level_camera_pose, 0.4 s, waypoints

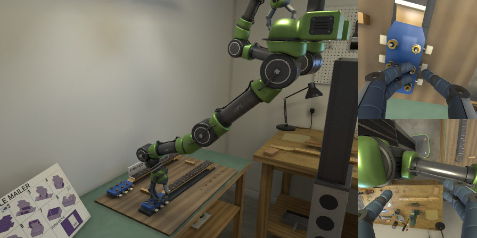R 504 -75 1456, 12 98 -13, -83 17 54, 90, tips 0 -54 146, 12 53 147, -12 53 147. L -90 741 1215, 0 100 0, 88 0 -48, 15, tips 0 16 145, 12 -16 146, -12 -16 146. Base. Camera 1672, 0 27 96, 100 -1 0
R626481614512598487417517554090t500500500i500500500m500500500 L478685554500600500588500452015t500500500i500500500m500500500 B500500500

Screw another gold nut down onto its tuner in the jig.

L478685554500600500588500452013i500504498m500499502
